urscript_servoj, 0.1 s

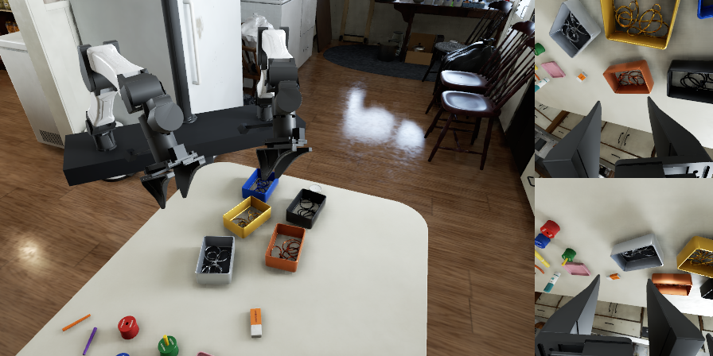R joints 17 41 54 54 91 -15, 573 -157 169, 50 14 -85, -49 86 -15, 60. L joints 18 40 59 48 90 53, 573 92 168, 52 -18 -83, -44 78 -44, 60. Camera 1220 -210 679, -74 33 -59, 40 92 2
servoj([0.2978, 0.7114, 0.9442, 0.9372, 1.5835, -0.2697]) # right
rq_move(50) # right
servoj([0.3192, 0.6919, 1.0276, 0.8371, 1.5652, 0.9269]) # left
rq_move(52) # left

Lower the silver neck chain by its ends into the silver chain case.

halt
